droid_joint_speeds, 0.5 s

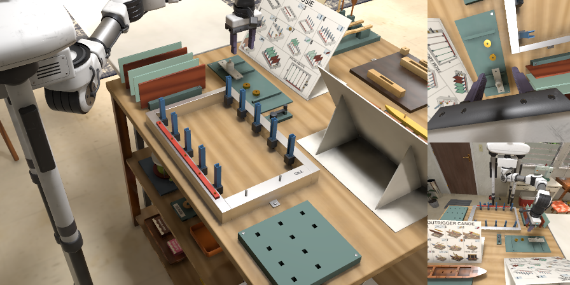R joints -47 103 91 70 77 94 67, 846 126 177, 0 0 -100, -100 0 0, 57. Torso joints 609. Base. Camera 37 -1064 992, 38 65 -65, 86 -51 0

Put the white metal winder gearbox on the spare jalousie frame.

[0.00, 0.00, 0.00, 0.00, 0.00, 0.00, 0.00, 0.48, 0.000, 0.029, 0.155, 0.004]
